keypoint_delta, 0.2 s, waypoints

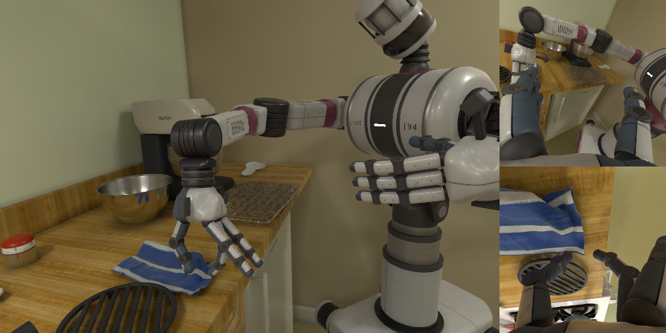R -105 297 501, -3 98 -20, 93 -5 -36, 32, tips 0 -25 145, 23 103 129, 0 24 146, -23 103 129. L 213 107 453, -56 7 83, 79 -26 55, 126, tips 0 76 145, 23 -74 147, 0 -74 147, -23 -74 147. Camera 347, -1 22 97, 100 5 0

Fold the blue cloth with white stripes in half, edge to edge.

R496499507486501507514499495t500492500i500500500m500507500r500500500 L500500500
